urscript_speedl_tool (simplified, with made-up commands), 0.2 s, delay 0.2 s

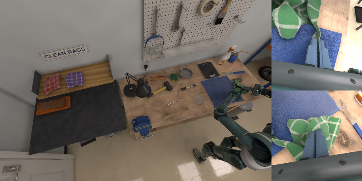R 1057 1164 631, -54 57 62, 29 -57 77, 2. L 996 1212 559, 68 70 21, 29 0 -96, 2. Base. Camera 1218, -4 88 47, 100 4 0

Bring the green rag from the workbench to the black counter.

right: speedl(in_tool([-0.013, 0.025, -0.039, -0.13, -0.14, 0.51]), a=5)
right: rq_move(255)
left: speedl(in_tool([0.009, -0.003, -0.018, 0.12, -0.07, 0.01]), a=5)
left: rq_move(255)
set_base([0.000, 0.000, 0.00])
